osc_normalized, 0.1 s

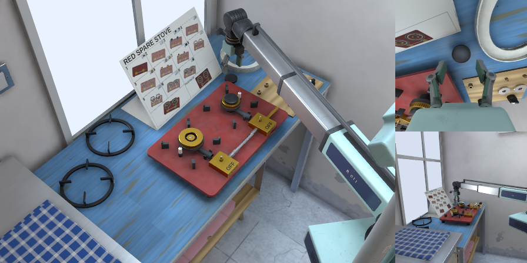R 903 296 72, 0 0 -100, 49 -87 0, 64. Base. Camera -433 630 1241, 65 -9 -75, -14 -99 0

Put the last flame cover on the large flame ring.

[0.001, -0.001, -0.052, 0.000, 0.000, 0.000, -0.34, 0.000, 0.000, 0.000]
